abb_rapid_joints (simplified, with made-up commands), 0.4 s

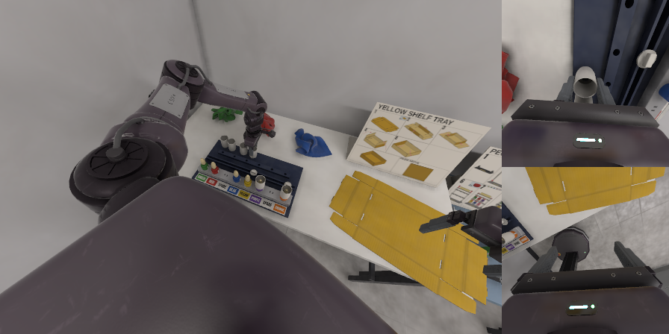R joints -46 134 50 112 -73 24 149, 452 -239 1140, 0 0 -100, 0 -100 0, 110. L joints 81 52 -117 67 -55 8 40, 507 420 859, -1 0 -100, -93 -36 1, 41. Torso joints 844. Base. Head 44 57. Camera 107 49 1541, 39 38 -84, 69 -72 0
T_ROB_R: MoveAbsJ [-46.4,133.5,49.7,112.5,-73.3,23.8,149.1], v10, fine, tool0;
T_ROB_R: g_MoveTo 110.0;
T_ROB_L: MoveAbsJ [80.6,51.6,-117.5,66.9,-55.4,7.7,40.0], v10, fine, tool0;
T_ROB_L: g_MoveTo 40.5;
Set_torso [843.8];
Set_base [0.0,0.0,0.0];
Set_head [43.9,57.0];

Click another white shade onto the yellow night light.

T_ROB_R: MoveAbsJ [-46.3,133.4,49.7,112.6,-73.3,23.8,149.2], v10, fine, tool0;
T_ROB_L: MoveAbsJ [82.9,53.6,-116.9,69.8,-57.8,6.9,40.2], v50, fine, tool0;
T_ROB_L: g_MoveTo 1.0;
Set_base [0.0,0.1,0.0];
Set_head [43.8,57.0];
